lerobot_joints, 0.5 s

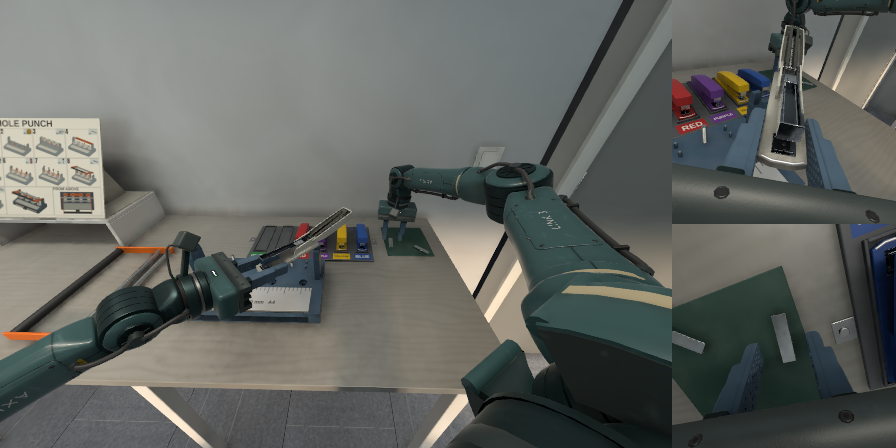R joints 95 53 -117 52 -72 74 33, 538 -504 896, 0 1 -100, 61 80 1, 40. L joints 66 34 -79 112 -112 16 2, 440 -98 1043, 25 -95 -20, -97 -25 0, 34. Torso joints 397. Base. Camera 107 -44 1344, 72 -41 -55, -49 -87 0
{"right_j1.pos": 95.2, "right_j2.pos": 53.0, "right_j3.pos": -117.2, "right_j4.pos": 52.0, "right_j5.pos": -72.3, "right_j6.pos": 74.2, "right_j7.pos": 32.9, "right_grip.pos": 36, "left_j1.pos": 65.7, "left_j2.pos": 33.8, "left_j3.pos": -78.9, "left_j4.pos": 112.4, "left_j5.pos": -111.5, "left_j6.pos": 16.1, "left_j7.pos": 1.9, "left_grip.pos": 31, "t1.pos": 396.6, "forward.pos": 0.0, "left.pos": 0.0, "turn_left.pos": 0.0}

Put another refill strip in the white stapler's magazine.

{"right_j1.pos": 94.4, "right_j2.pos": 52.4, "right_j3.pos": -117.0, "right_j4.pos": 50.7, "right_j5.pos": -71.7, "right_j6.pos": 74.5, "right_j7.pos": 32.2, "right_grip.pos": 21, "left_j1.pos": 65.7, "left_j2.pos": 33.9, "left_j3.pos": -78.9, "left_j4.pos": 112.4, "left_j5.pos": -111.5, "left_j6.pos": 15.9, "left_j7.pos": 1.8, "left_grip.pos": 18, "t1.pos": 396.6, "forward.pos": -0.1, "left.pos": -0.2, "turn_left.pos": 0.0}
